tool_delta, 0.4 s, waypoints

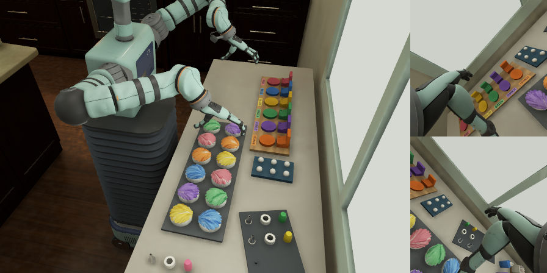R 38 628 737, 0 100 -2, 98 0 -18, 81, tips 13 -31 89, 18 110 90, 3 111 91. L 136 641 1188, 0 100 0, -98 0 21, 81, tips 13 31 89, 18 -110 90, 3 -111 91. Base. Camera 1811, 0 66 75, 100 1 0

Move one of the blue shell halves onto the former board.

R605537570490487453500t500500500i500500500m500499501 L500500500500500500500t499500500i500500500m500501500 B500500500
